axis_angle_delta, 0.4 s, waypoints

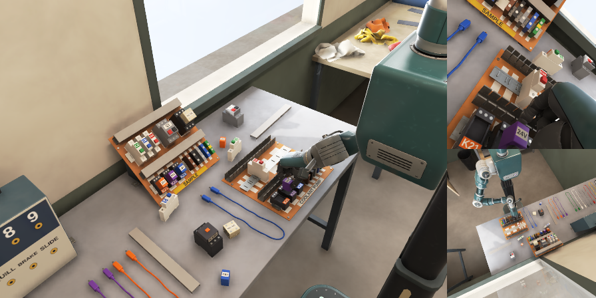R 319 -46 69, 4 -1 -100, 100 -3 4, 12, tips 15 28 124, 16 65 126, 6 45 63, -10 43 56, -22 42 51. Base. Camera -51 660 883, 51 -56 -65, -75 -66 -3

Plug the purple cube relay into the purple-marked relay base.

position: -0.1 0.2 -0.4; rotation: 0.07 -0.67 -0.74 7.3; gripper: 0.0; thumb: 0.3 2.4 -0.8; index: 0.2 -2.2 -0.8; middle: 0.0 0.0 0.0; ring: 0.0 0.0 0.0; little: 0.1 -0.1 0.1
base: 0.0 0.0 0.0
